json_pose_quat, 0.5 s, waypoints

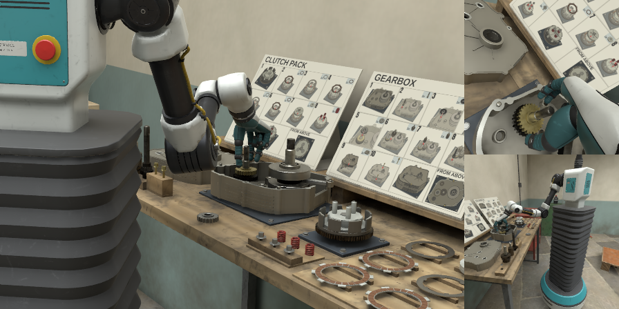R 541 -344 97, 0 0 -100, 91 -42 0, 65, tips 15 6 124, 24 87 126, 6 86 126, -10 42 59, -22 41 53. Base. Camera -1245 -417 534, 97 6 -23, 7 -100 3
{"arm": {"position": [0.541, -0.344, 0.097], "rotation": [0.001, -0.841, -0.540, 0.001], "gripper": 0.065, "thumb": [0.015, 0.006, 0.124], "index": [0.024, 0.087, 0.126], "middle": [0.006, 0.086, 0.126], "ring": [-0.010, 0.042, 0.059], "little": [-0.022, 0.041, 0.053]}, "base": [0.000, 0.000, 0.000]}

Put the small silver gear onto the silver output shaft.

{"arm": {"position": [0.506, -0.333, 0.165], "rotation": [0.000, -0.732, -0.681, 0.002], "thumb": [0.015, 0.007, 0.124], "index": [0.024, 0.088, 0.126], "middle": [0.006, 0.087, 0.125], "ring": [-0.010, 0.039, 0.064], "little": [-0.021, 0.039, 0.059]}}
